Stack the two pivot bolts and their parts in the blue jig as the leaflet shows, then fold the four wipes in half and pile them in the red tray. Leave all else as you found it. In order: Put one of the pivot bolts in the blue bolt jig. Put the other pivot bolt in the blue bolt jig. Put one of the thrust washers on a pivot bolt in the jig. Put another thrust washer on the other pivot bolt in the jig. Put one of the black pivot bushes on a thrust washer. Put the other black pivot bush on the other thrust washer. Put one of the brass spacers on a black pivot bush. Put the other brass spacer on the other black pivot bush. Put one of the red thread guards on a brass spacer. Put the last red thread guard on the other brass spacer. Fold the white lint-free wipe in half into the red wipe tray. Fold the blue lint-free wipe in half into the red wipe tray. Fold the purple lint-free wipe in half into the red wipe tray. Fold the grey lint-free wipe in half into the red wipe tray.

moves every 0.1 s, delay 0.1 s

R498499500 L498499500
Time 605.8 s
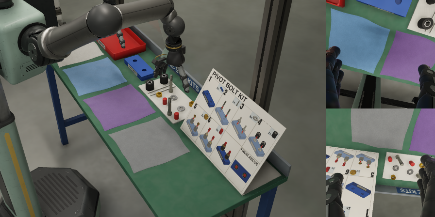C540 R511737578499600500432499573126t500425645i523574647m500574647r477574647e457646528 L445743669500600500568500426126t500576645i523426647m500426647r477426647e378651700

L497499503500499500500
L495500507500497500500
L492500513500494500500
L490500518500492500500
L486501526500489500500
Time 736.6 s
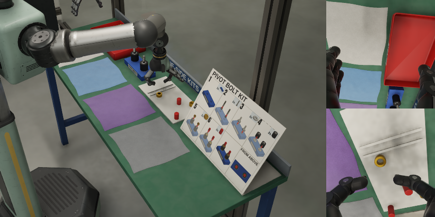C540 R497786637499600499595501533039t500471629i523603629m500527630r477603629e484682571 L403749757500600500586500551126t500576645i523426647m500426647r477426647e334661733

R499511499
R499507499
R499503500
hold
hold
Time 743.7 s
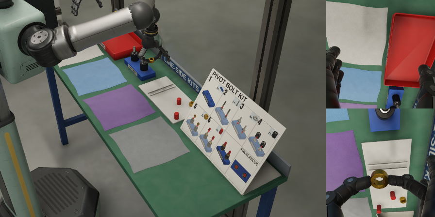C540 R488767659500600499584500554022t500477629i523581644m500517630r477578645e480673589 L403749757500600500586500551126t500576645i523426647m500426647r477426647e334661733

R485498530501493500500
R486498529500493500500
R485499530500493500500
R486499529501493500500
R485499529501492500500
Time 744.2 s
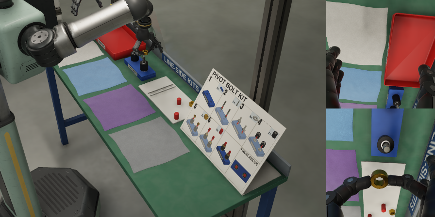C540 R480767676500600499576500564022t500477629i523581644m500517630r477578645e474673605 L403749757500600500586500551126t500576645i523426647m500426647r477426647e334661733

R486499529500493499500
R486498529500493499500
R486498528501493500500e478501532
R486499528501493500500
R488499524501494500500
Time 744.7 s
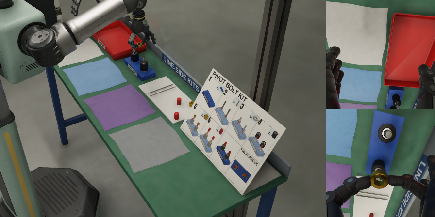C540 R473767692500600499567500574022t500477629i523581644m500517630r477578645e464674621 L403749757500600500586500551126t500576645i523426647m500426647r477426647e334661733

R490499518500495500500
R494499512500497500500
R496499507501498500500
R498499502
hold
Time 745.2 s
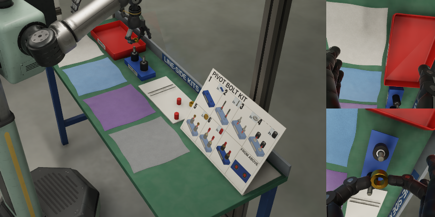C540 R468767702500600500561500580022t500477629i523581644m500517630r477578645e457675630 L403749757500600500586500551126t500576645i523426647m500426647r477426647e334661733

hold
hold
hold
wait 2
R500499497
hold
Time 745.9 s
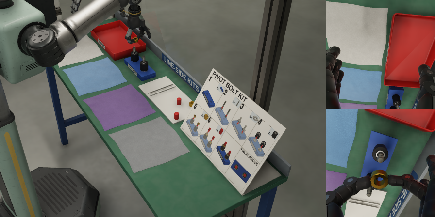C540 R468767702500600500560500580022t500477629i523581644m500517630r477578645e457675630 L403749757500600500586500551126t500576645i523426647m500426647r477426647e334661733

hold
hold
R499500499
R499502499
R498504499
R498505500
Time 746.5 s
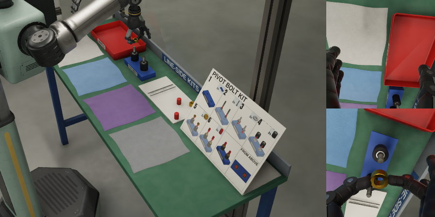C540 R468768702500600500560500580022t500477629i523581644m500517630r477578645e457675630 L403749757500600500586500551126t500576645i523426647m500426647r477426647e334661733

R497506502
R496508502
R496510502
R497510501
R498508500
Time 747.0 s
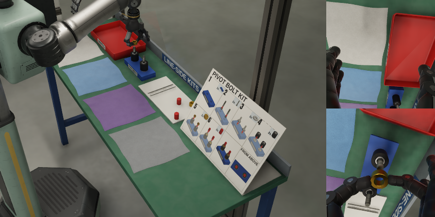C540 R466773704500600500560500580022t500477629i523581644m500517630r477578645e455679632 L403749757500600500586500551126t500576645i523426647m500426647r477426647e334661733

R499506499
R499505498
R499503498
hold
R500499498
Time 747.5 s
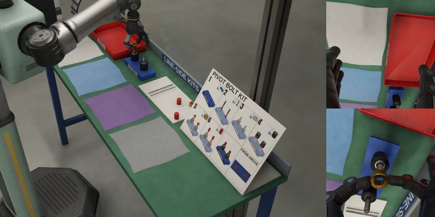C540 R466776705500600500560500580022t500477629i523581644m500517630r477578645e455681633 L403749757500600500586500551126t500576645i523426647m500426647r477426647e334661733

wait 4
R500500498
R499501498
R499503498
R499503498
R500503498
R500503498
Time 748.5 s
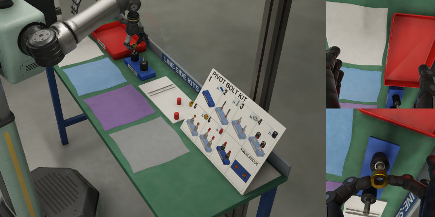C540 R466777705500600500560500580022t500477629i523581644m500517630r477578645e455682633 L403749757500600500586500551126t500576645i523426647m500426647r477426647e334661733

R500504498
R499504498
R499503498
R500503498
R500503498
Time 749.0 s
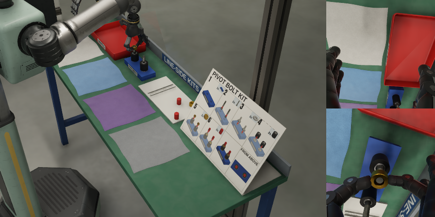C540 R466780705500600500560500580022t500477629i523581644m500517630r477578645e455683633 L403749757500600500586500551126t500576645i523426647m500426647r477426647e334661733

R500503498
R500503498
R500504498
R499504498
R499503498
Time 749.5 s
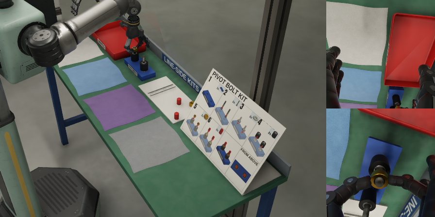C540 R466782705500600500560500580022t500477629i523581644m500517630r477578645e455685634 L403749757500600500586500551126t500576645i523426647m500426647r477426647e334661733

R500503498
R500503498
R499504498
R500503498
R500503498
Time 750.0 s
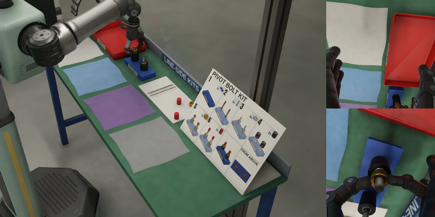C540 R466784705500600500560500580022t500477629i523581644m500517630r477578645e455687634 L403749757500600500586500551126t500576645i523426647m500426647r477426647e334661733

R500503498
R499503498
R499502498
R499502498
R500499498
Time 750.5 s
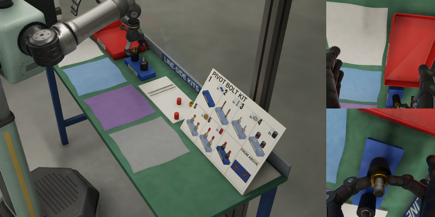C540 R466786705500600500560500580022t500477629i523581644m500517630r477578645e455688634 L403749757500600500586500551126t500576645i523426647m500426647r477426647e334661733

hold
hold
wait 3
Rt500503499i500499500m500495498
R499499498499500500500t500501500i500499500m500499500
Rt500499500i500501500m500501500
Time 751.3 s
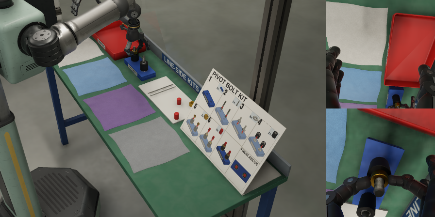C540 R466786705500600500560500580023t500477629i523580644m500518630r477578645e455688634 L403749757500600500586500551126t500576645i523426647m500426647r477426647e334661733

Ri500501500
Rt500499500
Rt500498500m500501500
Rt500495500m500504500
Rt500492500i500509494m500510500r500511494
Rt500495500i500512493m500508500r500515491
Rt500498500i500513492m500504500r500516491
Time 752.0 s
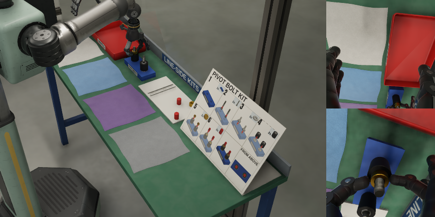C540 R466786705500600499560500580033t500472629i523583643m500523631r477580644e454688635 L403749757500600500586500551126t500576645i523426647m500426647r477426647e334661733

Ri500511492m500501500r500515490
Rr500510492
hold
Ri500504497r500504496
Rr500502498
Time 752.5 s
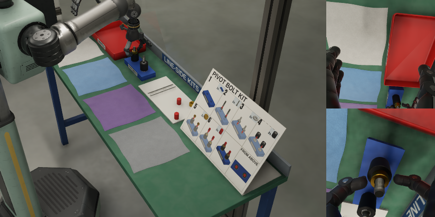C540 R466786705500600499560500580040t500470629i523597634m500527631r477598633e454688635 L403749757500600500586500551126t500576645i523426647m500426647r477426647e334661733

Ri500504496
Ri500503497
R500498498r500502498
R500494498
R500488498
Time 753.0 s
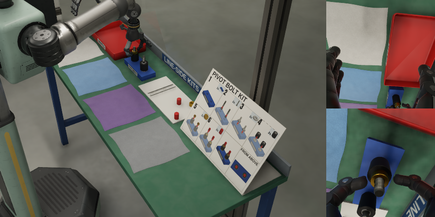C540 R466786705500600499560501580039t500470629i523602629m500527631r477596635e454688635 L403749757500600500586500551126t500576645i523426647m500426647r477426647e334661733

R499481498
R500475497
R501468495
R506467491501498500500
R514476481500494500500
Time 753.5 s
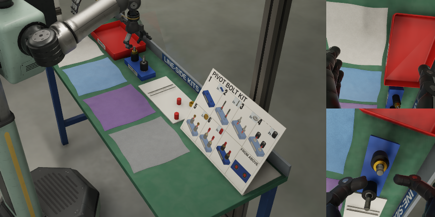C540 R466775704500600500560500580039t500470629i523602629m500527631r477595635e455681633 L403749757500600500586500551126t500576645i523426647m500426647r477426647e334661733

R520487472500489500500
R523495469500487500500e518489477
R524499468500487500500e517492477
R524500468500487500500e515493478
R525500468500486501500
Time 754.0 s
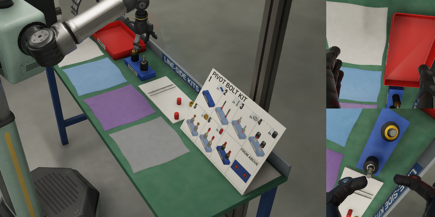C540 R478768690501600500542500591039t500470629i523602629m500527631r477595635e465673620 L403749757500600500586500551126t500576645i523426647m500426647r477426647e334661733

R524499468500486500500
R524500467500486500500
R524500468499487500500
R524500468499487500500
R524500469500487500500
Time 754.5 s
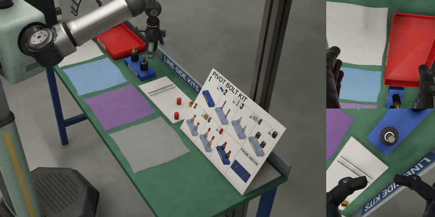C540 R492769673500600499517501599039t500470629i523602629m500527631r477595635e473670606 L403749757500600500586500551126t500576645i523426647m500426647r477426647e334661733

R524500469500487500500e510503478
R524500469500487500500
R524500468500486500500
R524500469500486500500e507506480
R524500468500487499500
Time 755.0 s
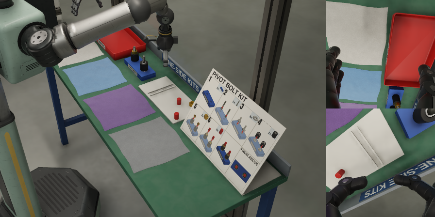C540 R504769658500600500494500600039t500470629i523602629m500527631r477595635e478670592 L403749757500600500586500551126t500576645i523426647m500426647r477426647e334661734

R524500468500487499500
R524499468499486500500
R524500469499486500500e504506486
R523500469500487500500e505508486
R523500469500487500500
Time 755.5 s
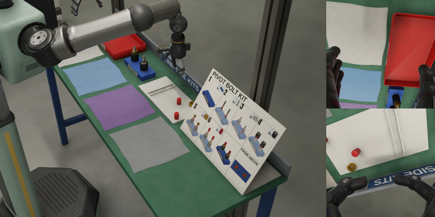C540 R519769640500600500466500594039t500470629i523602629m500527631r477595635e481672580 L403749757500600500586500551126t500576645i523426647m500426647r477426647e334661733

R524500469500486499500e503507489
R523500470500487499500e503509490
R521504470499488500500e502507494
R520512474500491500500e503512497
R515522480500495499500e504519498
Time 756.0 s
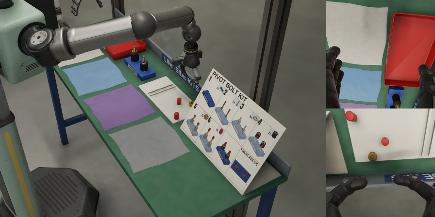C540 R530770625500600500446500584039t500470629i523602629m500527631r477595635e482675572 L403749757500600500586500551126t500576645i523426647m500426647r477426647e334661733

R507531488e505525503
R501534495e504525506
R499529499e503523506
R498523500
R499514500500500500500
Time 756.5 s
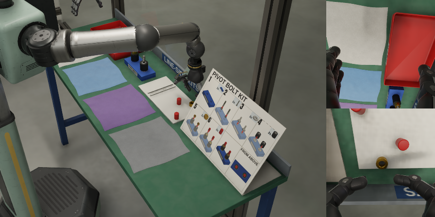C540 R535787620500600499443500582039t500470629i523602629m500527631r477595635e484686571 L403749757500600500586500551126t500576645i523426647m500426647r477426647e334661734

R498509499
hold
hold
R499498500
hold
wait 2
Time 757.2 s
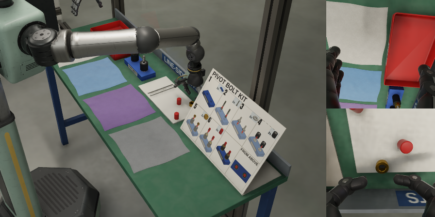C540 R535791620500600499442500582039t500470629i523602629m500527631r477595635e485689572 L403749757500600500586500551126t500576645i523426647m500426647r477426647e334660734

R498499501
hold
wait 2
R498500500
R498502500
R499505500
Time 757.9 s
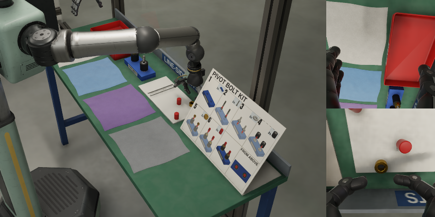C540 R535791620500600499443501582039t500470629i523602629m500527631r477595635e485689572 L403749757500600500586500551126t500576645i523426647m500426647r477426647e334660734

R499507500
R499510500
R498512500e501514505
R498513500
R499514499
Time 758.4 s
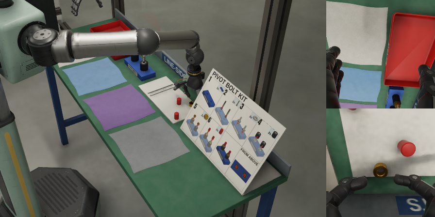C540 R535796621500600499442500582039t500470629i523602629m500527631r477595635e485693574 L403749757500600500586500551126t500576645i523426647m500426647r477426647e334661734

R499511500501500499500
R498509500
R498505499
R499503499
hold
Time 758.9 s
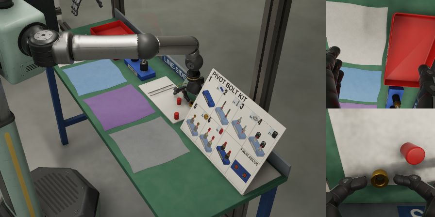C540 R534802621500600500443500582039t500470629i523602629m500527631r477595635e485696574 L403749757500600500586500551126t500576645i523426647m500426647r477426647e334661733

Rr500505496
Rr500506495
Rr500506495
Rt500502500m500498500r500505496
Rt500506500m500495500r500502498
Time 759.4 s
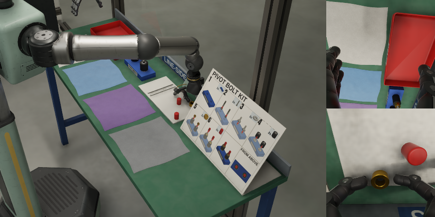C540 R535802621500600500443500582039t500470629i523602629m500527631r477601631e485697574 L403749757500600500586500551126t500576645i523426647m500426647r477426647e334661733

R499500500m500495500
Rm500495500
Rt500503500m500495500
Rm500495500
Rt500503500m500495500
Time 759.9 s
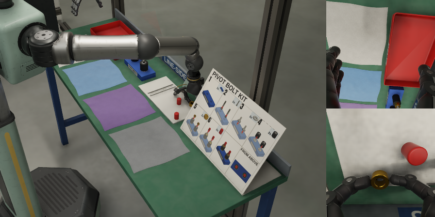C540 R535803621500600500443500582029t500476629i523602629m500522631r477601631e485697574 L403749757500600500586500551126t500576645i523426647m500426647r477426647e334661733

Rt500504500m500499500
Rt500500499i500499501m500497499r500502498
Rt500502498i500495504m500494497r500499501
Ri500494505m500492496r500495504
Rt500503498i500494505r500493506
Rt500505498i500494505m500493497r500493506
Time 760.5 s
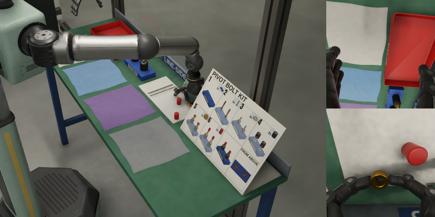C540 R535803621500600500443500582023t500477629i523599632m500518630r477599632e485697574 L403749757500600500586500551126t500576645i523426647m500426647r477426647e334661733

Ri500494505
R499499498i500494505r500493505
R499498498i500493505r500494505
R499496498
R499494498
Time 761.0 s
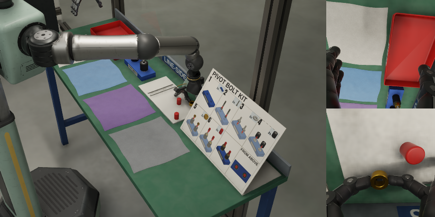C540 R534802621500600501442499582023t500477629i523594636m500517630r477593637e485697574 L403749757500600500586500551126t500576645i523426647m500426647r477426647e334661733

R499492499i500494504m500493497r500497502
R499489500i500494504r500496502
R498488500
R498488500r500497502
R498489500r500495502
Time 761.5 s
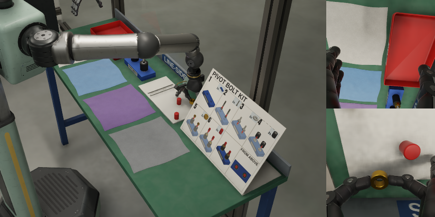C540 R535798620501600500443500582023t500477629i523586642m500517630r477587641e485694573 L403749757500600500586500551126t500576645i523426647m500426647r477426647e334661733

R499492500
R499494500
Rr500496502
R498497500
hold
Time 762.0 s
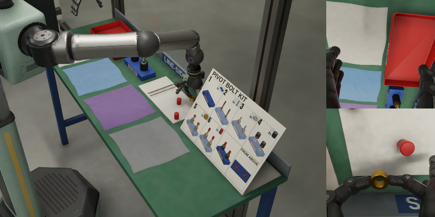C540 R535795621501600500443500582023t500477629i523585643m500517630r477581643e485693572 L403749757500600500586500551126t500576645i523426647m500426647r477426647e334661733

hold
hold
R499495499
R498491500
R497486500
R496480500
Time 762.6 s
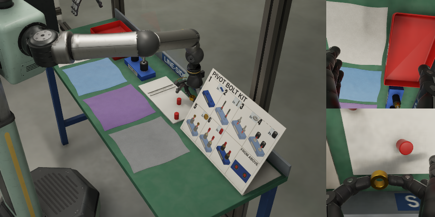C540 R535793621501600500443500582023t500477629i523585643m500517630r477578645e485692572 L403749757500600500586500551126t500576645i523426647m500426647r477426647e334661733

R496473500
R495468501
R493467504
R490469507500501501500
R486473512500503501500e498486507
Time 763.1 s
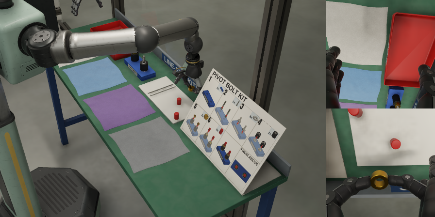C540 R533781621501600500442500582023t500477629i523585643m500517630r477578645e484685568 L403749757500600500586500551126t500576645i523426647m500426647r477426647e334661733

R483478517500506500500e498485511
R480484522500511500500e497485513
R478491523500514500500
R477495524500516501500
R478497525500516501500e498496520
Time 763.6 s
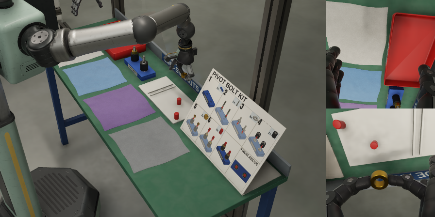C540 R524769631501600500456500590023t500477629i523585643m500517630r477578645e483678571 L403749757500600500586500551126t500576645i523426647m500426647r477426647e334661733

R478498524500516500500e497493520
R477498525500516500500
R477498525500516500500e497497521
R477498525500516501500e496496522
R478497524500516501500e496499521
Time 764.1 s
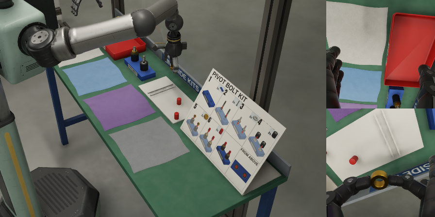C540 R512768645500600500485500599023t500477629i523585643m500517630r477578645e482675580 L403749757500600500586500551126t500576645i523426647m500426647r477426647e334661733

R478498524500516500500e496502521
R478498525501516500500e494496523
R478498524501516500500e493495525
R478498524500516500500
R477498524500516500500
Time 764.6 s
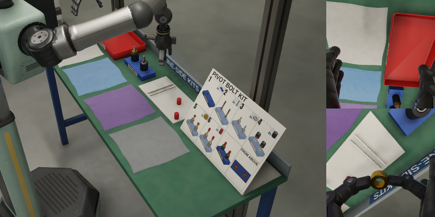C540 R500768659500600500516500599023t500477629i523585643m500517630r477578645e479673591 L403749757500600500586500551126t500576645i523426647m500426647r477426647e334661733

R477498525500516500500e491499525
R478498524500516500500e489496526
R478498524501516500500e490500525
R479498523501515500500e491504523
R482498520500513501500e490502522
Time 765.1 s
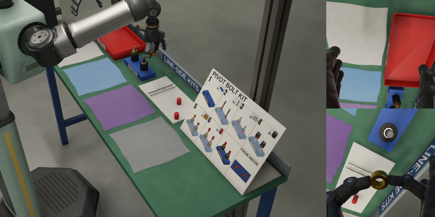C540 R489767673500600500545500589023t500477629i523585643m500517630r477578645e475673603 L403749757500600500586500551126t500576645i523426647m500426647r477426647e334661733

R486499515500510501500e490498518
R490499510501507500500e493499513
R493498506501505500500e495500509
R496499502500503500500e497502506
hold
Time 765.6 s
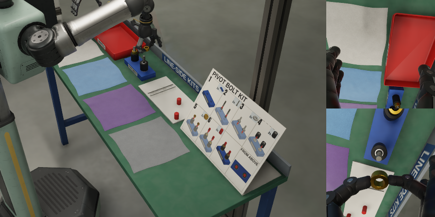C540 R482767681500600500560500580023t500477629i523585643m500517630r477578645e471672610 L403749757500600500586500551126t500576645i523426647m500426647r477426647e334661733

hold
hold
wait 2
R500499497
hold
hold
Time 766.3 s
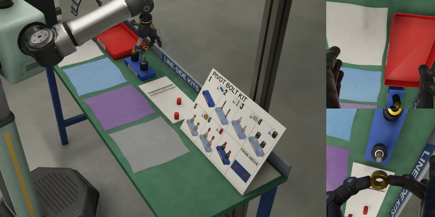C540 R482767681500600500561500579023t500477629i523585643m500517630r477578645e471672610 L403749757500600500586500551126t500576645i523426647m500426647r477426647e334661733

hold
R499500499
R498501500
R497503501
R497505501
R496507502
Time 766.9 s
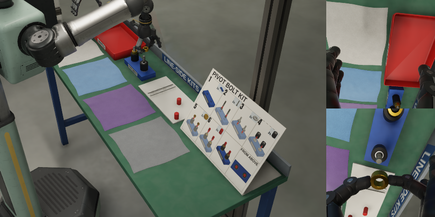C540 R481768682500600500561500580023t500477629i523585643m500517630r477578645e471673611 L403749757500600500586500551126t500576645i523426647m500426647r477426647e334661733

R495509502
R495510502
R496510502
R497509501
R499507500
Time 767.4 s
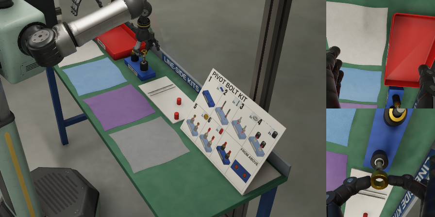C540 R479774683499600500561500580023t500477629i523585643m500517630r477578645e471676613 L403749757500600500586500551126t500576645i523426647m500426647r477426647e334661733

R499504499
R499503498
hold
hold
hold
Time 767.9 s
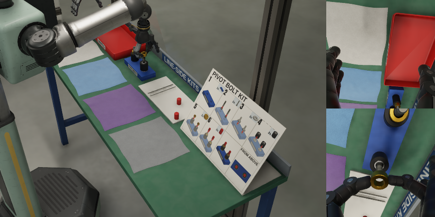C540 R479776683500600500561500580023t500477629i523585643m500517630r477578645e471678613 L403749757500600500586500551126t500576645i523426647m500426647r477426647e334661733

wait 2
R499500499
R499501498
R499502498
R499503499
R499504499
R500504499
